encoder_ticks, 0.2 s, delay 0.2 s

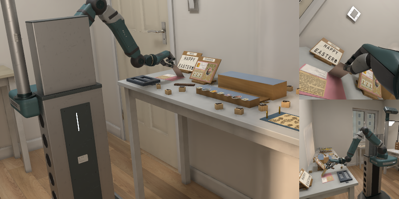R joints 92 41 112 -55 9, 53 -671 880, 6 -71 -70, -15 -70 70, 0, tips 15 39 124, 17 51 125, 7 44 66. Torso joints 527. Base. Camera -1586 524 1283, 81 -51 -28, -55 -83 -8
3098,2511,3327,1419,2146,0,15,39,124,17,51,125,7,44,66,527,0,0,2048

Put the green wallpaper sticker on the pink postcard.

3101,2493,3334,1480,2141,0,17,45,123,18,46,124,7,44,66,527,0,0,2048
